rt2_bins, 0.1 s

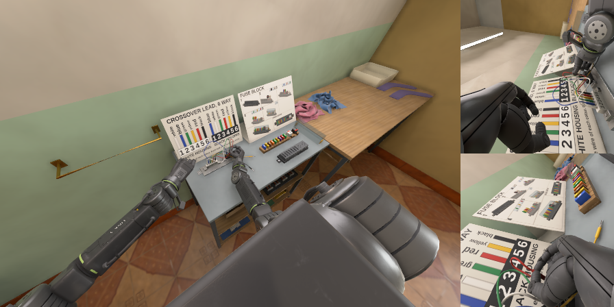R 584 -369 74, 99 12 9, 13 -96 -23, 0, tips 15 34 90, 16 46 92, 6 38 53, -9 36 47, -18 35 43. L 525 -106 173, 72 -29 -63, -9 86 -50, 6, tips 15 -26 90, 15 -53 92, 5 -37 62, -8 -34 56, -18 -33 49. Base. Head -34 50. Camera 117 -44 699, 53 -36 -77, -56 -83 0

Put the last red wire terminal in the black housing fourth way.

0 128 128 127 128 128 128 255 128 128 128 128 128 128 128 128 128 128 128 128 128 128 128 128 128 128 128 128 128 234 128 128 128 128 128 128 128 128 128 128 128 128 128 128 128 128 128 128 128 128
